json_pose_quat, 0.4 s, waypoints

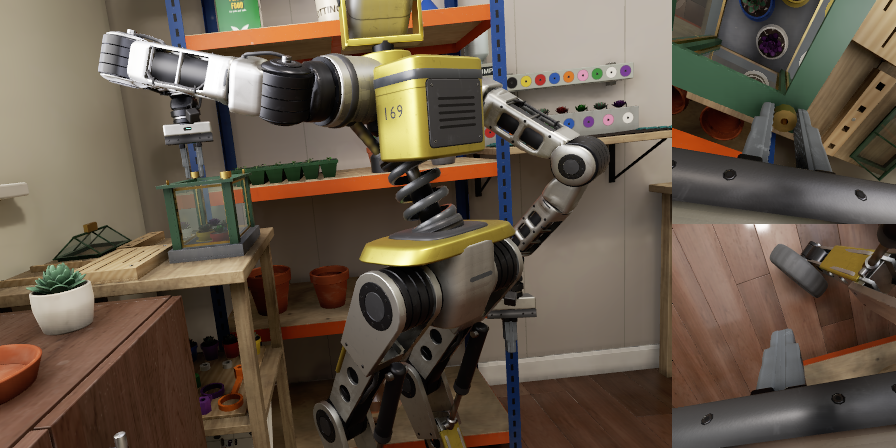R -24 -270 528, -9 11 -99, 64 77 3, 0. L 500 239 1008, 0 0 -100, 37 93 0, 21. Base. Camera -625 618 1033, 81 -57 -17, -59 -80 -10
{"right": {"position": [-0.024, -0.270, 0.528], "rotation": [0.059, -0.337, -0.939, -0.039], "gripper": 0.000}, "left": {"position": [0.500, 0.239, 1.008], "rotation": [0.001, 0.189, 0.982, 0.001], "gripper": 0.021}, "base": [0.000, 0.000, 0.000]}

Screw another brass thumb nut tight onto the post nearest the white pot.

{"left": {"position": [0.500, 0.240, 1.007], "rotation": [-0.001, 0.591, 0.807, 0.003], "gripper": 0.015}}
